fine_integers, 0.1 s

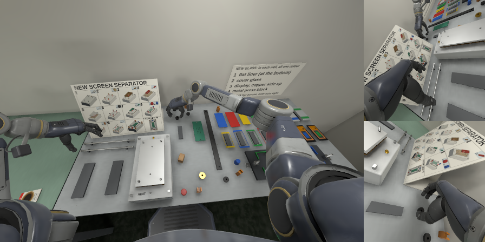R 590 -19 67, 0 3 -100, 29 96 2, 45, tips 15 17 124, 24 77 125, 6 77 125, -10 40 66, -21 39 60. L 393 360 173, 0 0 -100, -65 76 0, 86, tips 15 4 125, 23 -97 126, 7 -97 125, -10 -40 66, -22 -39 60. Base. Head -6 52. Camera 109 -6 621, 62 -6 -79, -10 -99 0
58960,-1868,6741,-4613,-31008,-386,4471,1521,1729,12424,2400,7720,12496,611,7680,12522,-981,3999,6601,-2147,3916,5959,39328,36001,17277,10793,-29471,37,8635,1532,415,12466,2334,-9721,12574,683,-9718,12532,-982,-4007,6644,-2162,-3913,5989,0,0,0,-1005,9004

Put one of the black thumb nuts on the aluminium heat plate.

61238,-2753,5299,-4226,-31152,-40,4495,1535,1703,12425,2405,7727,12494,601,7681,12539,-1061,4004,6608,-2122,3972,5904,39320,35982,17315,10789,-29465,34,8597,1537,406,12469,2330,-9727,12571,695,-9652,12521,-985,-4009,6652,-2144,-3914,5997,-9,6,-2,-1001,9003
